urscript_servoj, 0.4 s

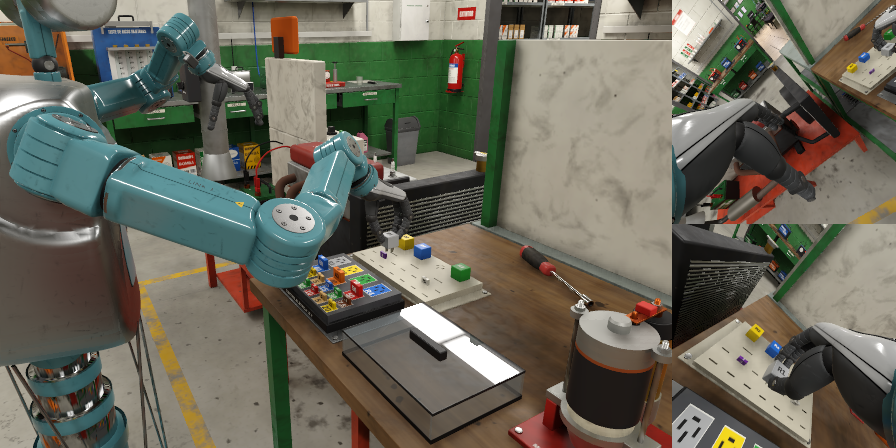R joints 70 35 -60 95 -146 76 -129, 625 -185 94, 11 0 -99, 99 0 11, 22, tips 15 29 124, 23 66 125, 7 66 125. L joints 98 47 -56 128 73 -109 71, 443 187 288, 0 0 -100, -100 0 0, 96, tips 15 12 123, 21 -106 124, 4 -106 125. Torso joints 287. Base. Camera 72 -958 480, 45 82 -36, 87 -49 -2
servoj([1.2138, 0.6131, -1.0444, 1.6535, -2.5454, 1.3205, -2.2520]) # right
rq_move(197) # right
set_thumb([0.015, 0.029, 0.124]) # right
set_index([0.023, 0.066, 0.125]) # right
set_middle([0.007, 0.066, 0.125]) # right
servoj([1.7025, 0.8145, -0.9692, 2.2287, 1.2702, -1.8978, 1.2311]) # left
rq_move(0) # left
set_thumb([0.015, 0.012, 0.123]) # left
set_index([0.021, -0.106, 0.124]) # left
set_middle([0.004, -0.106, 0.125]) # left
set_torso([0.287])
set_base([0.000, 0.000, 0.0000])

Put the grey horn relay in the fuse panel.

servoj([1.1350, 0.6194, -1.0693, 1.9588, -2.6344, 1.5238, -2.0628]) # right
rq_move(236) # right
set_thumb([0.018, 0.059, 0.111]) # right
set_index([0.022, 0.051, 0.120]) # right
set_middle([0.005, 0.052, 0.118]) # right
servoj([1.7018, 0.8143, -0.9703, 2.2291, 1.2684, -1.8975, 1.2313]) # left
set_base([0.000, 0.000, -0.0001])
